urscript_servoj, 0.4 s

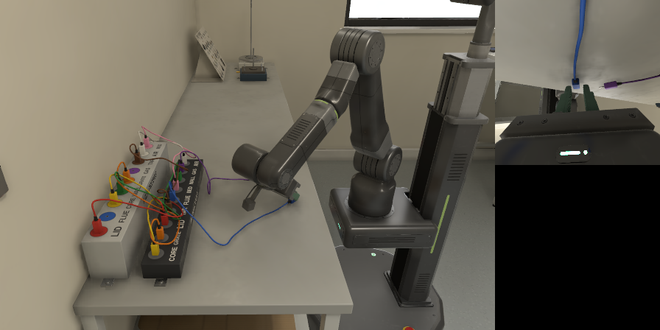R joints -44 38 81 -2 106 -1, 366 199 28, -49 -51 -70, 72 -70 1, 22. Torso joints 253. Base. Camera 494 1053 567, -1 -89 -46, -100 1 0
servoj([-0.7728, 0.6617, 1.4187, -0.0269, 1.8503, -0.0208])
rq_move(204)
set_torso([0.253])
set_base([0.000, 0.000, 0.0000])

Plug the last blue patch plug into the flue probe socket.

servoj([-0.7714, 0.6769, 1.4377, -0.0245, 1.8214, -0.0157])
rq_move(255)
set_base([0.000, 0.000, 0.0001])
